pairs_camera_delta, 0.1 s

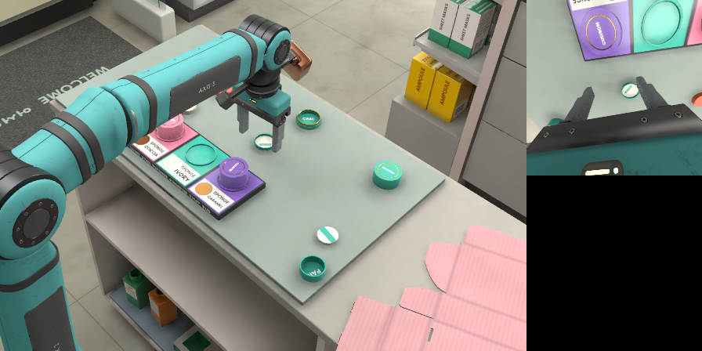R -6 -80 1365, -2 70 72, -77 -47 44, 76. Base. Camera 1014, 2 -70 -72

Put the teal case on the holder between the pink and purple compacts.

position x=+46 y=-40 z=+41 rotation rx=+0.1 ry=+0.1 rz=-0.1 | base forward=+0 left=+0 turn_left=+0.0
